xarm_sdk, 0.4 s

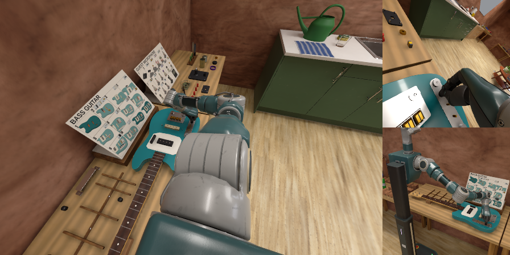R 229 -635 89, 1 0 -100, -87 -49 -1, 0, tips 15 50 121, 23 46 124, 5 48 123, -10 41 57, -22 41 51. Base. Head -74 53. Camera 70 -70 770, 16 -58 -80, -96 -27 0
arm.set_servo_cartesian([229.3, -634.6, 89.3, -179.4, -0.2, -60.8])
arm.set_gripper_position(0)
arm.move_thumb(14.6, 50.4, 120.8)
arm.move_index(23.0, 46.2, 123.7)
arm.move_middle(5.2, 48.2, 122.8)
arm.move_ring(-9.6, 41.1, 57.0)
arm.move_little(-21.6, 41.3, 51.4)
base.move(0.0, 0.0, 0.0)
head.move(-74.4, 52.8)

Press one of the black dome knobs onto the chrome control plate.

arm.set_servo_cartesian([222.5, -637.6, 93.4, -179.6, 0.4, -61.0])
arm.move_thumb(15.7, 47.1, 121.9)
arm.move_index(22.7, 49.7, 124.2)
arm.move_middle(6.3, 50.2, 123.4)
arm.move_ring(-10.2, 40.6, 62.4)
arm.move_little(-20.8, 40.0, 55.0)
base.move(-0.1, -0.3, -0.1)
